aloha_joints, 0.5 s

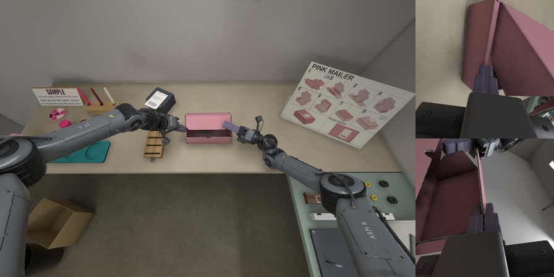R joints 55 27 -110 49 63 43 -23, 614 -78 159, 32 91 24, -58 -1 81, 7. L joints 84 35 -113 75 -26 15 143, 635 122 86, 26 -57 -78, -1 -81 59, 0. Torso joints 617. Base. Head 0 62. Camera 225 1 752, 47 0 -88, 0 -100 0
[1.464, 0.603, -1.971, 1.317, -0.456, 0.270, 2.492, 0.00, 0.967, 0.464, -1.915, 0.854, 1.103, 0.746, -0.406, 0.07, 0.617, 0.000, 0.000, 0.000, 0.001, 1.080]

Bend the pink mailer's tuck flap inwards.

[1.449, 0.589, -1.982, 1.308, -0.456, 0.246, 2.489, 0.00, 1.203, 0.637, -2.095, 1.250, 0.861, 0.489, -0.235, 0.31, 0.617, 0.000, 0.000, 0.000, 0.000, 1.080]
